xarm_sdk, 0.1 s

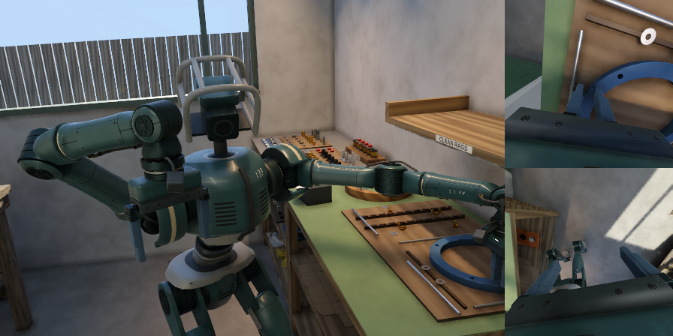R 384 -323 314, 0 0 -100, 0 -100 0, 110. L 628 387 54, 0 0 -100, -89 46 0, 22. Base. Camera 985 -574 623, -78 56 -28, 59 80 -7
right.set_servo_cartesian([384.2, -323.5, 314.2, -179.9, 0.1, -0.1])
right.set_gripper_position(850)
left.set_servo_cartesian([628.1, 387.0, 54.0, -179.9, 0.1, -117.1])
left.set_gripper_position(169)
base.move(0.0, 0.0, 0.0)

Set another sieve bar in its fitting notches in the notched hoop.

right.set_servo_cartesian([383.2, -322.7, 314.9, -180.0, 0.0, -0.1])
left.set_servo_cartesian([627.4, 387.7, 54.3, -179.8, 0.1, -117.1])
base.move(25.5, -14.8, 0.0)
